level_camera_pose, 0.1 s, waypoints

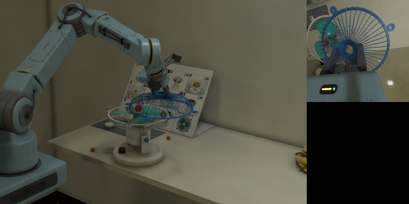R 53 447 1510, 34 82 46, 81 -1 -59, 47. Camera 735, 1 30 95, 100 -2 0
R513612627534582546581499441047

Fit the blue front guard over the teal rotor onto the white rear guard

R495615639534582545580500440038
